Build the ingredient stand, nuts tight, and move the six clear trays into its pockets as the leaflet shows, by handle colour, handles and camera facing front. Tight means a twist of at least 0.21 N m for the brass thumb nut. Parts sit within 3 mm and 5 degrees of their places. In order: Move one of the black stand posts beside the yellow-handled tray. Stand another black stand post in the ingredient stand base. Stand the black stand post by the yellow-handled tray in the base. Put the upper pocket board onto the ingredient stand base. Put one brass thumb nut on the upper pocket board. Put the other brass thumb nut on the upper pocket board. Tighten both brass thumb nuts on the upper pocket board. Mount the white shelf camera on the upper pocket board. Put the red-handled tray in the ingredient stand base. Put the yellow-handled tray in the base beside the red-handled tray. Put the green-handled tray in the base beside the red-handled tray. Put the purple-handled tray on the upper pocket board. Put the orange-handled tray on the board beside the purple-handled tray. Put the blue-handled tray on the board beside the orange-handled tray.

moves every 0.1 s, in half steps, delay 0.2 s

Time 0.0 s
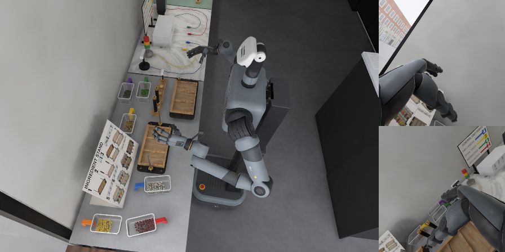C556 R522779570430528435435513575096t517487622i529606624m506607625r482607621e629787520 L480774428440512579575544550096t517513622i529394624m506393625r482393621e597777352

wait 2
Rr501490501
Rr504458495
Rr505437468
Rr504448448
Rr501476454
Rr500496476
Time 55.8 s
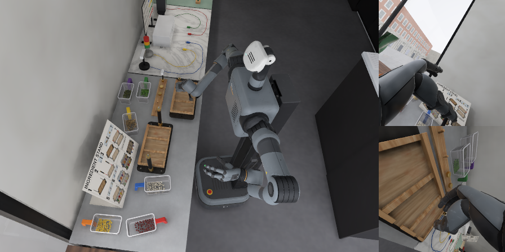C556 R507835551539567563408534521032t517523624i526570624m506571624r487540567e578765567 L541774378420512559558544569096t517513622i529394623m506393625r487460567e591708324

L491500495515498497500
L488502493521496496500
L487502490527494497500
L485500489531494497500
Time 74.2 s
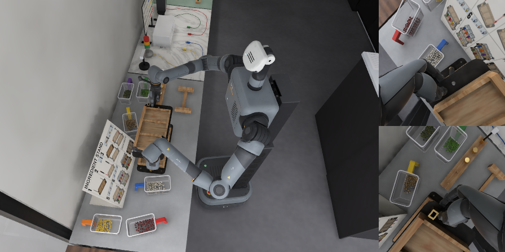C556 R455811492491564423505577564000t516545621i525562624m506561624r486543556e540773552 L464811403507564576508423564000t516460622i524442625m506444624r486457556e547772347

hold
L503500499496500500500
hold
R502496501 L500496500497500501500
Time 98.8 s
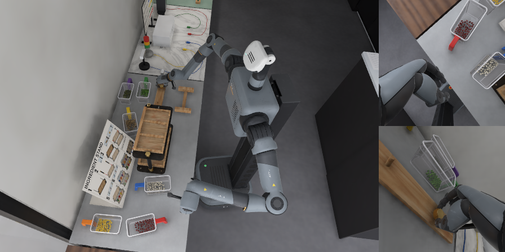C556 R463856574495595530401492510010t515528623i525565624m506544571r487540563e551748570 L508811348507565576508424564024t516473624i525433624m506433625r487460567e599755325

Rm500500497r500500497
R500498500
R500490500m500500497r500501497
R500476500
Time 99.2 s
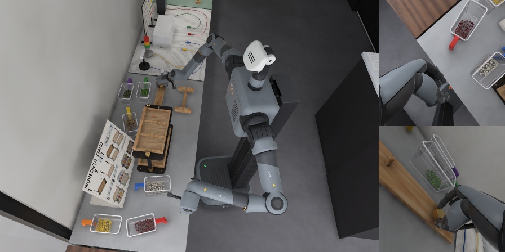C556 R464856574495595530401492510010t516528623i525565624m506544568r487540560e551747570 L508811348507565576508424564024t516473624i525433624m506433625r487460567e599755325

R499454497m500500497r500501498
R501434489
R501422473
R502418453501502498500m500501499r500501499
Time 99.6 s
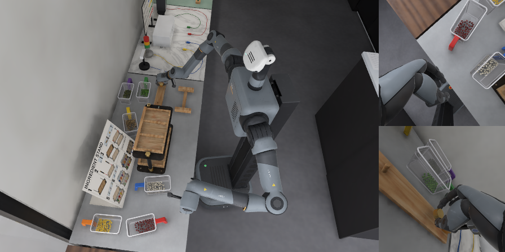C556 R463847573495595530401492510010t516528623i525565624m506544565r487542557e552739572 L508811348507565576508424564024t516473624i525433624m506433625r487460567e599755325

R500422436
R501432425500502500500e498456499
R501440418500504500500e494468499
R502446416501506498500
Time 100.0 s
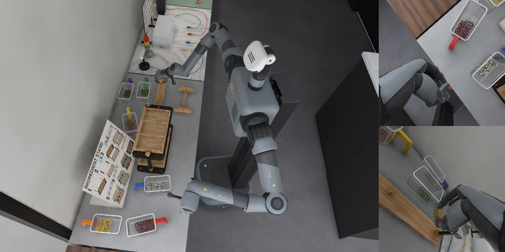C556 R464830560495595530401492511011t516528623i525565624m506545564r486542557e553728573 L508811348507565576508424564024t516473624i525433624m506433625r487460567e599754325

R503454414499508497500
R501456413500510500500
R500458410500512500500
R501460409500510500500
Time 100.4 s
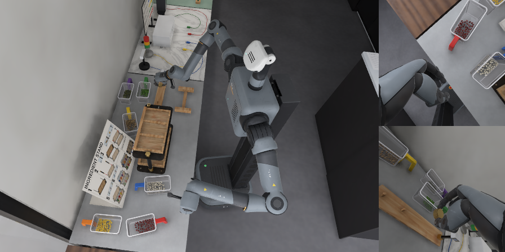C556 R464819541497595530402492517011t516528623i525565624m506545564r486543556e550727572 L508811348507565576508424564024t516473624i525433624m506433625r487460567e599754325

R500462408500508500500
R501462406t504513496e454528480
R502462404501504498500
R502464404
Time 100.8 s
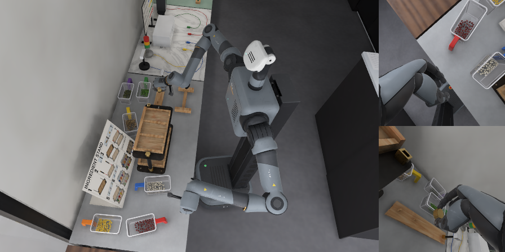C556 R465810521499595530403492523011t516528623i525565624m506545564r486543556e541733569 L508811348507565576508424564024t516473624i525433624m506433625r487460567e599754325

R503468403500502500500
R501470406500502500500
R502478416500502500500e443532451
R501488429500502500500e451524453
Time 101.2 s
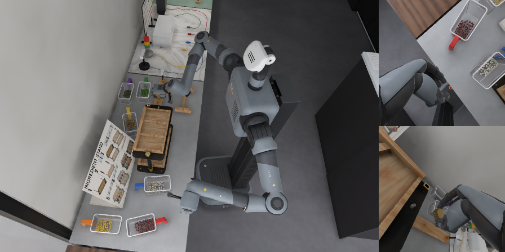C556 R465803500500595530404492525011t517528623i525565625m506545564r486543556e529742560 L508811348507565576508424564024t516473624i525433624m506433625r487460567e599754325

R502500453500502500500
R500508475
R500508491
hold
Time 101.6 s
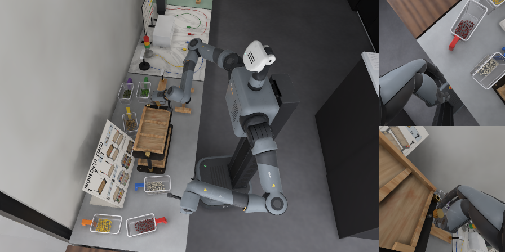C556 R465802489501595531404492526011t517528623i525565625m506545564r486543556e522747553 L508811347507565576508424564024t516473624i525433624m506433625r487460567e599754325

hold
hold
hold
R502504501
R502508501
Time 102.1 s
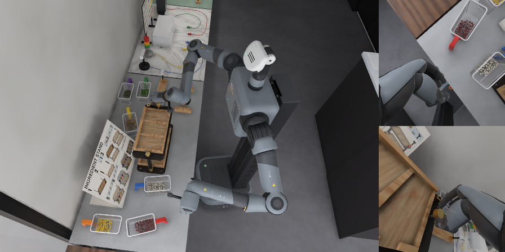C556 R466803489501595531404492526011t517528623i525565625m506545564r486543556e521747553 L508811347507565576508424564024t516473624i525433624m506433625r487460567e599754325

R501510503
R502512501
R502512501
R500512500
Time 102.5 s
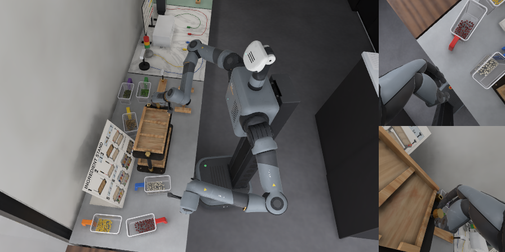C556 R466805489501595531404492526011t517528623i525565625m506545564r486543556e522748553 L508811348507565576508424564024t516473624i525433624m506433625r487460567e599754325

R500510500
hold
hold
Rt502512497i499488496
